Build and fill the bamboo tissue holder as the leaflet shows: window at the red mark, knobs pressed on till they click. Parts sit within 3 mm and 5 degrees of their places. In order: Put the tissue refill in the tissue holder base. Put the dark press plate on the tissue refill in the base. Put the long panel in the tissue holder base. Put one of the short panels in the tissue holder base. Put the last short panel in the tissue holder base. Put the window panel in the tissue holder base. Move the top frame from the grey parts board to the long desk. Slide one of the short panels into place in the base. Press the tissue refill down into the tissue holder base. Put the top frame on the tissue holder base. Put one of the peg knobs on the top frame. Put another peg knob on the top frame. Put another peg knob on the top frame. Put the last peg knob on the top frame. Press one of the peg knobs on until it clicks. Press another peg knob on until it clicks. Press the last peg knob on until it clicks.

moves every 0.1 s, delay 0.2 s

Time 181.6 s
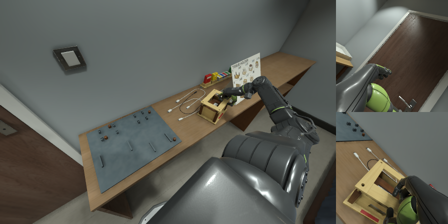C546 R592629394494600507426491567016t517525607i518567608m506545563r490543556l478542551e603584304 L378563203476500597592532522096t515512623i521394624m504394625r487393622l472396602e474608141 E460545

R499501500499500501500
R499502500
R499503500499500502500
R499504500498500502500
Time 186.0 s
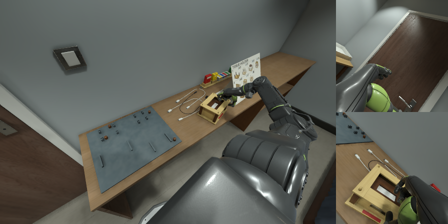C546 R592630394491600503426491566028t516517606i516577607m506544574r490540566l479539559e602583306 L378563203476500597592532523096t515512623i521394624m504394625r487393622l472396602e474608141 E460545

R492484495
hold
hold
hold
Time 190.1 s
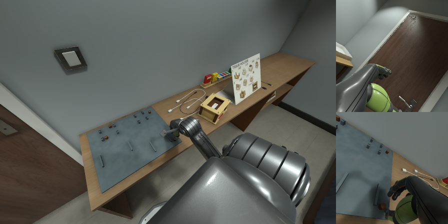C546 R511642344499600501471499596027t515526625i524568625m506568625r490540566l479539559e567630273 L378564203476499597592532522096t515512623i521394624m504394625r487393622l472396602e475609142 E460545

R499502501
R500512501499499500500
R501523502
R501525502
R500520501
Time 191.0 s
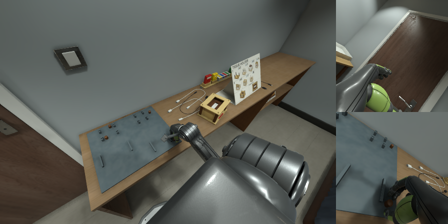C546 R511653344499600500470500595027t515526625i524568625m506568625r490540566l479539559e568629269 L378564203476499597592532523096t515512623i521394624m504394625r487393622l472396602e475609142 E460545

hold
hold
R500500502
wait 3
Rt500506500i500497501m500495500
hold
Ri500495500m500495500
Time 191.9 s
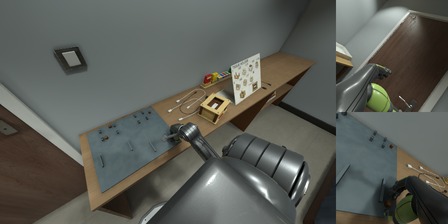C546 R511653345499600500470499595027t515526625i524568625m506568625r490540566l479539559e568629269 L378564203476499597592532523096t515512623i521394624m504394625r487393622l472396602e475609142 E460545

Rt500505500i500493500m500495500
Rt500505500i500494500m500495500
Rt500505500i500494500m500495500
Rt500501499i500497499m500499499
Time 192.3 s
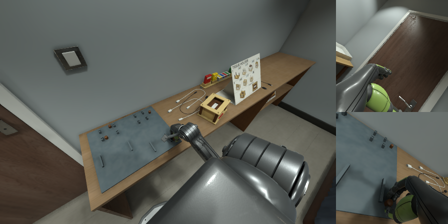C546 R511653345499600500470499595015t515532625i524563626m506562626r490540566l479539559e568629269 L378564203476499597592532523096t515512623i521394624m504394625r487393622l472396602e475609142 E460545

Rt501508497i499495498m500497498r500500499l500500499
Rt501515495i498493497m500494497r500500497l500500497
Rt502519494i498491497m500493497l501500497
Rr500500497
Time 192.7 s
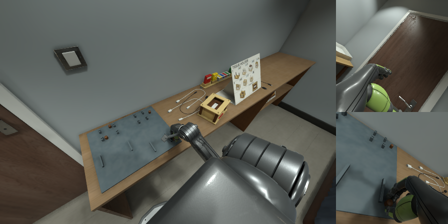C546 R511653345499600500470499595011t515533625i524560626m506559625r490540566l479539559e568629269 L378564203476499597592532523096t515512623i521394624m504394625r487393622l472396602e475609142 E460545

Rm500493497r500500497l501501498
R500497501t502516494i498490497r500500497l500500498
R500491501r500500497l500500498
R500484501r500500497l500500498
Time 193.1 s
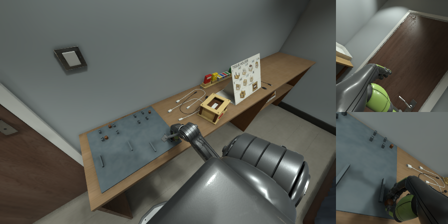C546 R511653345499600500470499595009t515535624i524560626m506559625r490540562l479539556e568629269 L378564203476499597592532523096t515512623i521394624m504394625r487393622l472396602e475609142 E460545

R500480501
R500483501r500501497l500501498
hold
hold
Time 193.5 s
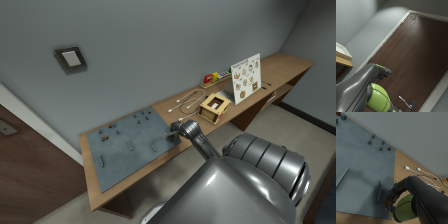C546 R511647345499600501470499595009t515535624i524560626m507559625r490540559l479540553e568629271 L378564203476499597592532523096t515512623i521394624m504394625r487393622l472396602e475609142 E460545

Rr499501499l500501499
hold
R501496504501500500500
R503489510503501500500t503516494r500502499l500501499
R507485521507502501500
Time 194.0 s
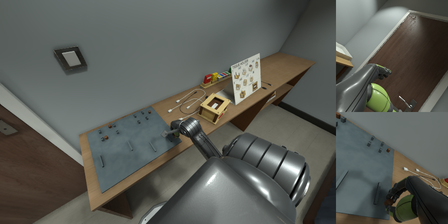C546 R511645345499600500470499595009t515535624i524560626m507559625r490541557l478541551e567629273 L378564203476499597592532523096t515512623i521394624m504394625r487393622l472396602e475609142 E460545

R513486534512503503500
R517487542515504504500
R519487544516504503500
R521485543516504502500
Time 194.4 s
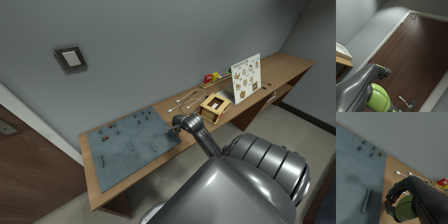C546 R514640354497599511473489596009t516535624i524560626m507559625r490543556l478542551e569629275 L378564203476499597592532523096t515512623i521394624m504394625r487393622l472396602e475609142 E460545

R524483540514505502500
R529481535510506501500
R535479527506507500500
R540480522502508499500
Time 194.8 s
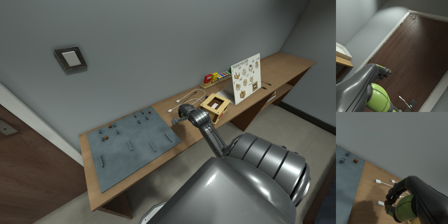C546 R524633372495594532480467592009t516535624i524560626m507559625r490543556l478542551e571627278 L378564203476500597592532522096t515512623i521394624m504394625r487393622l472396602e475609142 E460545

R543484519500509499500
R543488522500509499500
R541491527500509499500
R538492533501508499500
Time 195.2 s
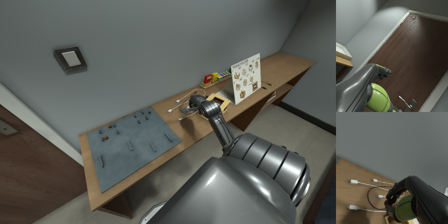C546 R541625382499593537490463592009t516535624i524560626m507559625r490543556l478542551e576624283 L378564203476499597592532522096t515512623i521394624m504394625r487393622l472396602e475609142 E460545

R535494536501507499500
R534495537500507500500
R533497538500507500500
R532499538498507500500
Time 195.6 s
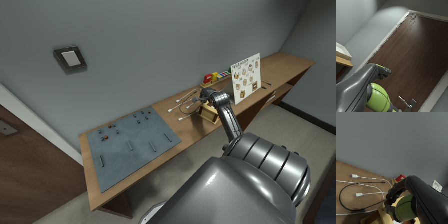C546 R558622395505593537500463593009t516535624i524560626m507559625r490543556l478542551e579620291 L378564203476499597592532522096t515512623i521394624m504394625r487393622l472396602e475609142 E460545

R531501538493507502500
R529501536489506503500
R525501532486505503500
R521500528484505504500
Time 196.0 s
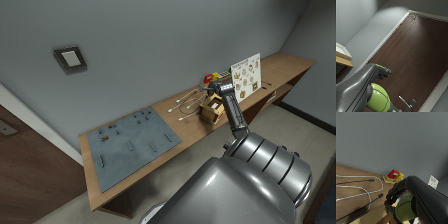C546 R573622411506595532511468594009t516535624i524560626m507559625r490543556l478542551e580613304 L378564203476500597592532522096t515512623i521394624m504394625r487393622l472396602e475609142 E460545

R519500526483504504500
R515502519486503503500
R509507510492502502500
R503509504497501501500
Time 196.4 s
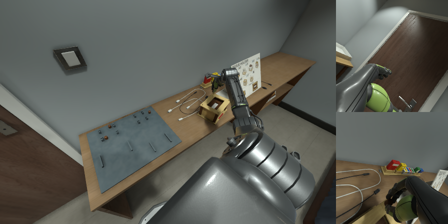C546 R583623423501600509519491598009t516536624i524560626m507559625r490543556l478542551e578597322 L378563203476500597592532522096t515512623i521394624m504394625r487393622l472396602e475609142 E460545

hold
hold
hold
hold
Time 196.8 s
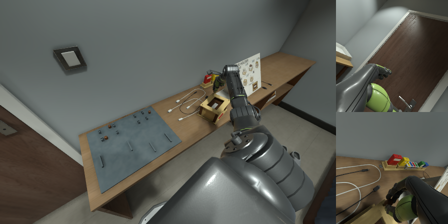C546 R586626426499600501521499598009t516536624i524560626m507559625r490543556l478542551e576591327 L378564203476500597592532522096t515512623i521394624m504394625r487393622l472396602e475609142 E460545

hold
R498499499
Rt502515495i498489496
hold
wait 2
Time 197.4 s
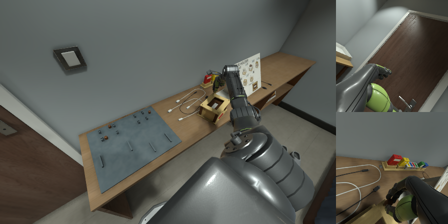C546 R586626426499600502521499598009t516535624i524560626m507559625r490543556l478542551e576592327 L378564203476500597592532522096t515512623i521394624m504394625r487393622l472396602e475609142 E460545

R498501499500500499500
R498502499
R499504500
R499504500
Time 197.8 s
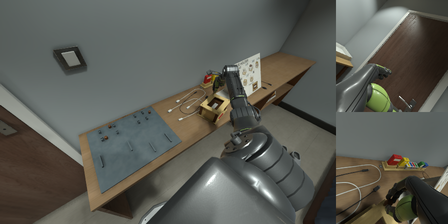C546 R585626425500600502521499598009t516535624i525559626m507559625r490543556l478542551e576592327 L378564203476500597592532522096t515512623i521394624m504394625r487393622l472396602e475609142 E460545

R499505500
R499504499
R499503499
hold
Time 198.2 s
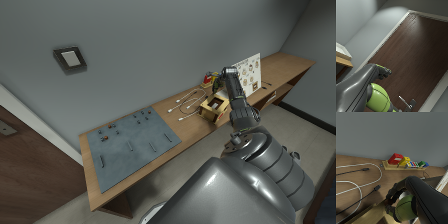C546 R586628426500600502521498598009t516535624i525559626m507559625r490543556l478542551e576593326 L378564203476500597592532522096t515512623i521394624m504394625r487393622l472396602e475609142 E460545

hold
hold
Rt501508497i499495498m499496498
Rt500499500i500499500m500499500
Rt500498500i500502500m500502500
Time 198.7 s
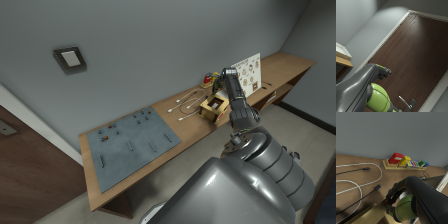C546 R586629425500600502521498598009t516535624i525560626m507559625r490543556l478542551e576593326 L378564203476500597592532522096t515512623i521394624m504394625r487393622l472396602e475609142 E460545

Rt500496500i500504500m501505500
Rt500494500i500507500m500507500r500499502l500499501
Ri499506499m500507500r500497504l501497503
R499499500i499503500m500503500r500499505l500498504
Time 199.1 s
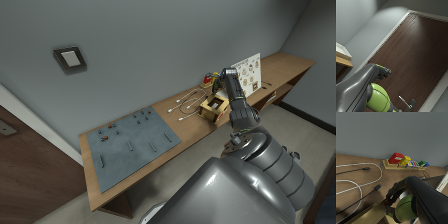C546 R586629425500600502521498598014t515533624i525562626m507561625r490543556l478542551e576593326 L378564203476500597592532522096t515512623i521394624m504394625r487393622l472396602e475609142 E460545

Ri499500500r500499503l501499506
R499492500r500500502l501499505
R499480500r500500502
R499477500r500500502l500500502
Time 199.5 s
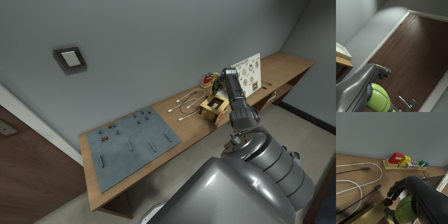C546 R586629425500600501521499598024t515528624i524567626m507567625r490541561l478540555e576593326 L378564203476500597592532522096t515512623i521394624m504394625r487393622l472396602e475609142 E460545

R499487500r500500502
Rr500500502l500500501
Rr500500502
Rr500500502
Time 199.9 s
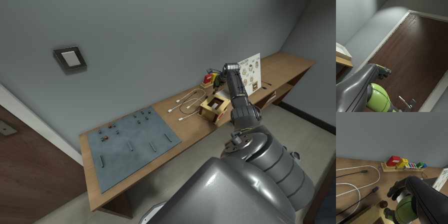C546 R586622425500600502521498598024t515527624i524567626m507567625r490541563l479539559e577591327 L378564203476500597592532522096t515512623i521394624m504394625r487393622l472396602e475609142 E460545

R491499498502500499500t500498500i500501500m500501500
R479499495506499499500r500499501
R465500491510498498500t500499500
R453500487513498498500
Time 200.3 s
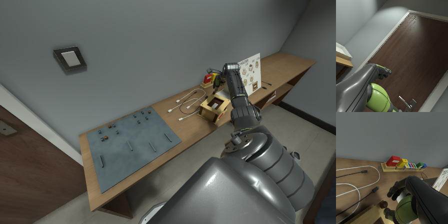C546 R584622425500600503521497598025t515527624i524567626m507567625r490541565l479539559e577592326 L378563203476500597592532522096t515512623i521394624m504394625r487393622l472396602e475609141 E460545

R447501486514497499500e496532476
R446501486513497500500
R446502487511496500500
R446503487509496500500
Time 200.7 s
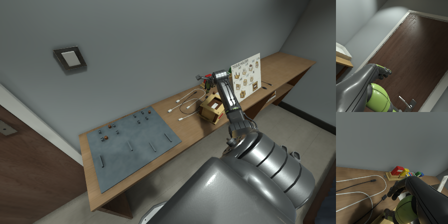C546 R566622421503598521517479596027t515526624i524567626m507567625r490540566l479539559e576605317 L378563203476500597592532523096t515512623i521394624m504394625r487393622l472396602e475608141 E460545

R446504487507497501500
R446504488505497502500
R446504489503496502500
R446505489501496502500
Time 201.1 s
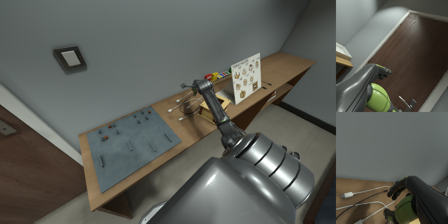C546 R544623416501594535513466593027t515526624i524567626m507567625r490540566l479539559e569614311 L378563203476500597592532522096t515512623i521394624m504394625r487393622l472396602e475608141 E460545

R447506489500496502500
R448507489498496502500
R449508490496496501500
R450509490495497500500
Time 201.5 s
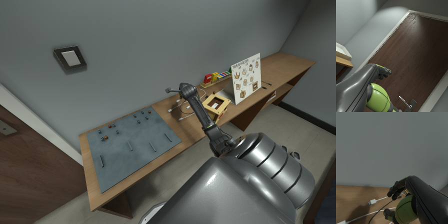C546 R521626411496593537509463593027t515526624i524567626m507567625r490540566l479539559e557619310 L378563203476500597592532523096t515512623i521394624m504394625r487393622l472396602e475608141 E460545

R450510490493497500500
R451511491491497499500
R452512492489497497500
R452513492487497497500
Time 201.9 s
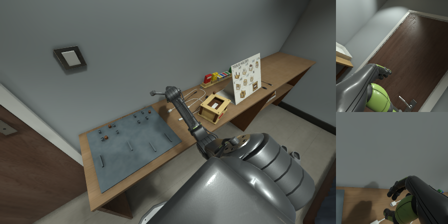C546 R499630407493595530505471595027t515526624i524567626m507567625r490540566l479539559e544621312 L378563203476500597592532523096t515512623i521394624m504394625r487393622l472396602e475608141 E460545

R453513493486497496500
R454514493486497496500
R463514494489497497500
R479514496
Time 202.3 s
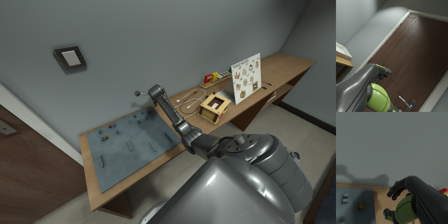C546 R479636403497599511500489599027t515526624i524567626m507568625r490540566l479539559e527615317 L378563203476500597592532523096t515512623i521394624m504394625r487393622l472396602e475608141 E460545

R493510498498500500500
R499505499
hold
hold
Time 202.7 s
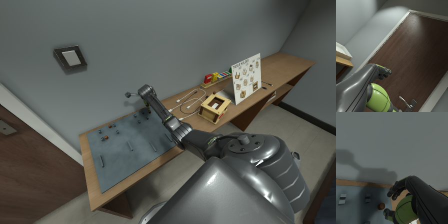C546 R468642401500600501497499600027t515526624i524567626m507568625r490540566l479539559e518611319 L378563203476500597592532522096t515512623i521394624m504394625r487393622l472396602e475608141 E460545

hold
hold
R501499500
R503499500
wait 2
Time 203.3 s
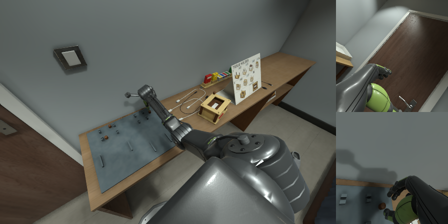C546 R468642401500600500497500600027t515526624i524567626m507568625r490540566l479539559e518611319 L378563203476500597592532522096t515512623i521394624m504394625r487393622l472396602e475608141 E460545

hold
R500513501500499500500
R500525501
R501526500
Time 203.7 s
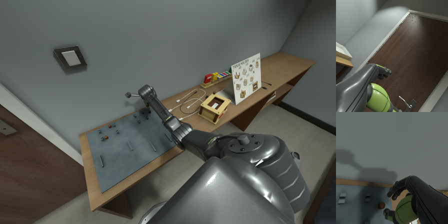C546 R469642401500600501497499600027t515526624i524567626m507568625r490540566l479539559e518611319 L378563203476500597592532522096t515512623i521394624m504394625r487393622l472396602e475608141 E460545

R501519500
R501510499
R500503499
hold
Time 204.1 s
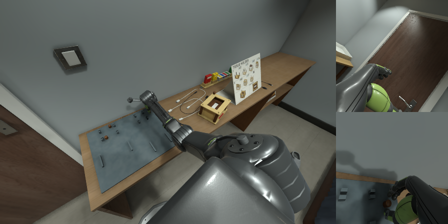C546 R469652401500600500496500600027t515526624i524567626m507568625r490540566l479539559e518613318 L378563203476500597592532522096t515512623i521394624m504394625r487393622l472396602e475608141 E460545

hold
R500498501
R500498501501500501500
hold
R501499500
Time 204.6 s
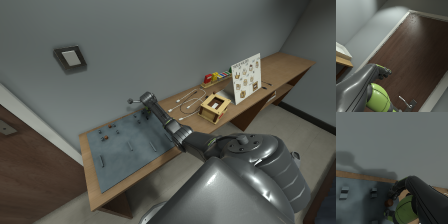C546 R468653401500600501496499600027t515526624i524567626m507568625r490540566l479539559e518613318 L378563203476500597592532522096t515512623i521394624m504394625r487393622l472396602e475608141 E460545

hold
hold
Rt500505500i500494500m500495500
hold
Rt500505500i500494500m500495500
